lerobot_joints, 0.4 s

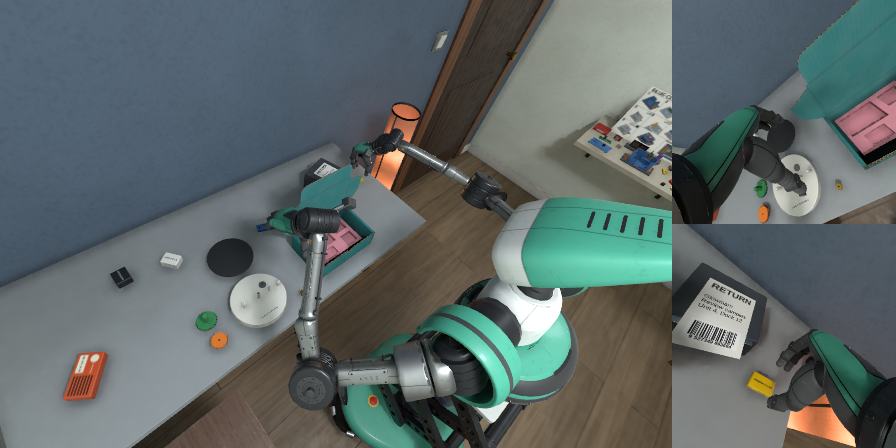R joints 87 23 -67 51 -124 63 -156, 743 -179 70, 0 0 -100, 100 6 0, 44, tips 12 2 124, 21 61 126, 4 61 125, -10 40 66, -21 39 60. L joints 58 51 -15 114 55 -105 28, 516 301 219, 0 0 -100, -100 0 0, 96, tips 15 12 123, 21 -106 124, 4 -106 125, -13 -107 122, -28 -104 102. Torso joints 218. Base. Camera 131 600 904, 40 -48 -78, -62 -77 15
{"right_j1.pos": 87.1, "right_j2.pos": 22.9, "right_j3.pos": -67.2, "right_j4.pos": 50.6, "right_j5.pos": -124.3, "right_j6.pos": 62.5, "right_j7.pos": -156.3, "right_grip.pos": 46, "right_thumb_x.pos": 11.5, "right_thumb_y.pos": 1.9, "right_thumb_z.pos": 124.3, "right_index_x.pos": 21.1, "right_index_y.pos": 60.6, "right_index_z.pos": 125.7, "right_middle_x.pos": 4.0, "right_middle_y.pos": 61.0, "right_middle_z.pos": 125.2, "right_ring_x.pos": -10.0, "right_ring_y.pos": 40.3, "right_ring_z.pos": 65.9, "right_little_x.pos": -21.2, "right_little_y.pos": 38.6, "right_little_z.pos": 59.9, "left_j1.pos": 58.2, "left_j2.pos": 51.5, "left_j3.pos": -14.6, "left_j4.pos": 113.5, "left_j5.pos": 55.1, "left_j6.pos": -104.8, "left_j7.pos": 28.1, "left_grip.pos": 100, "left_thumb_x.pos": 15.0, "left_thumb_y.pos": 12.0, "left_thumb_z.pos": 123.1, "left_index_x.pos": 21.1, "left_index_y.pos": -105.7, "left_index_z.pos": 124.2, "left_middle_x.pos": 3.9, "left_middle_y.pos": -106.2, "left_middle_z.pos": 125.3, "left_ring_x.pos": -12.6, "left_ring_y.pos": -106.9, "left_ring_z.pos": 121.5, "left_little_x.pos": -28.2, "left_little_y.pos": -104.4, "left_little_z.pos": 102.2, "t1.pos": 218.2, "forward.pos": 0.0, "left.pos": 0.0, "turn_left.pos": 0.0}

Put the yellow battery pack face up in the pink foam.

{"right_j1.pos": 86.7, "right_j2.pos": 22.4, "right_j3.pos": -67.6, "right_j4.pos": 50.2, "right_j5.pos": -124.8, "right_j6.pos": 61.9, "right_j7.pos": -155.7, "right_grip.pos": 45, "right_thumb_x.pos": 11.6, "right_thumb_y.pos": 2.0, "right_thumb_z.pos": 124.4, "right_index_x.pos": 21.1, "right_index_y.pos": 60.6, "right_index_z.pos": 125.7, "right_middle_x.pos": 4.0, "right_middle_y.pos": 61.0, "right_middle_z.pos": 125.2, "right_ring_x.pos": -10.1, "right_ring_y.pos": 40.3, "right_ring_z.pos": 66.0, "right_little_x.pos": -21.0, "right_little_y.pos": 38.6, "right_little_z.pos": 59.7, "left_j1.pos": 58.2, "left_j2.pos": 51.4, "left_j3.pos": -14.6, "left_j4.pos": 113.5, "left_j5.pos": 55.1, "left_j6.pos": -104.8, "left_j7.pos": 28.1, "left_grip.pos": 100, "left_thumb_x.pos": 15.0, "left_thumb_y.pos": 12.0, "left_thumb_z.pos": 123.1, "left_index_x.pos": 21.1, "left_index_y.pos": -105.7, "left_index_z.pos": 124.2, "left_middle_x.pos": 3.9, "left_middle_y.pos": -106.2, "left_middle_z.pos": 125.3, "left_ring_x.pos": -12.6, "left_ring_y.pos": -106.9, "left_ring_z.pos": 121.5, "left_little_x.pos": -28.2, "left_little_y.pos": -104.4, "left_little_z.pos": 102.2, "t1.pos": 218.2, "forward.pos": 0.0, "left.pos": 0.0, "turn_left.pos": 0.0}
